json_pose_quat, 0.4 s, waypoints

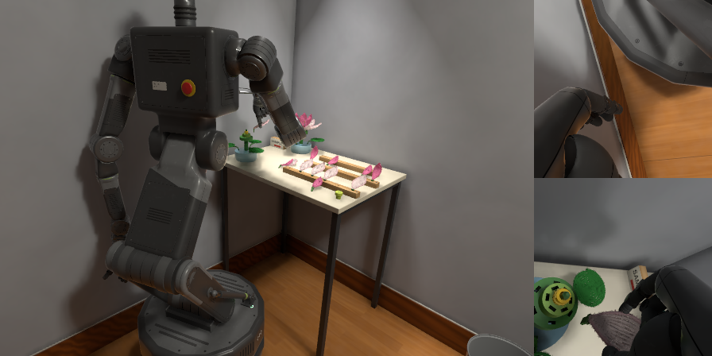R 486 -41 937, 6 -14 -99, 90 44 -1, 23, tips 15 21 124, 15 74 125, 6 45 62, -10 42 56, -22 42 51. L -154 289 415, -67 10 -73, -74 -3 67, 96, tips 15 12 123, 21 -106 124, 4 -106 125, -13 -107 122, -28 -104 102. Base. Camera -910 -615 1256, 87 33 -36, 37 -93 3
{"right": {"position": [0.486, -0.041, 0.937], "rotation": [0.061, 0.526, 0.847, -0.045], "gripper": 0.023, "thumb": [0.015, 0.021, 0.124], "index": [0.015, 0.074, 0.125], "middle": [0.006, 0.045, 0.062], "ring": [-0.010, 0.042, 0.056], "little": [-0.022, 0.042, 0.051]}, "left": {"position": [-0.154, 0.289, 0.415], "rotation": [0.219, 0.656, -0.661, -0.291], "gripper": 0.096, "thumb": [0.015, 0.012, 0.123], "index": [0.021, -0.106, 0.124], "middle": [0.004, -0.106, 0.125], "ring": [-0.013, -0.107, 0.122], "little": [-0.028, -0.104, 0.102]}, "base": [0.000, 0.000, 0.000]}

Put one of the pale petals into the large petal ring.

{"right": {"position": [0.490, -0.031, 0.923], "rotation": [0.061, 0.538, 0.840, -0.041], "gripper": 0.008, "thumb": [0.016, 0.034, 0.121], "index": [0.017, 0.061, 0.123], "middle": [0.006, 0.045, 0.063]}, "left": {"rotation": [0.218, 0.656, -0.661, -0.291]}}
